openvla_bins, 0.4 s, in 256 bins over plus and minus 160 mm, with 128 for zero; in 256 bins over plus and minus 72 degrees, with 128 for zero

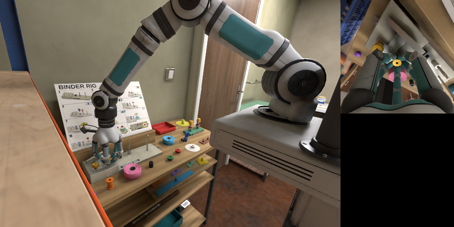R -252 186 640, -6 95 31, 87 -10 48, 18, tips 0 -17 146, 16 -4 146, 9 14 147, -10 14 146, -16 -6 146. Base. Camera 458, 7 -95 -31

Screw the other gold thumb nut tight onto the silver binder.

128 128 128 126 158 138 34 128 124 128 134 126 129 131 132 129 124 133 129 122 126 129 128 128 128
